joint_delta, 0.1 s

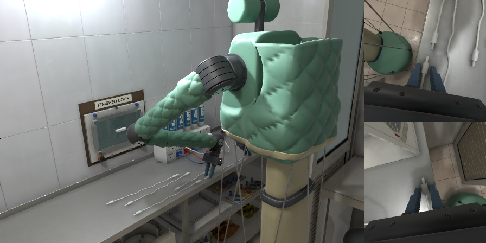R joints 41 65 -95 120 -148 84 -23, 431 -415 18, 4 -40 -91, -100 -9 0, 23. L joints 54 18 -111 110 -127 99 19, 395 -10 19, -4 41 -91, 100 9 0, 23. Torso joints 925. Base. Camera -763 1078 880, 75 -59 -31, -63 -78 -4

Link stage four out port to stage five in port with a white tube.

R497497499495496495500500 L497500498497495496499500 B500500500
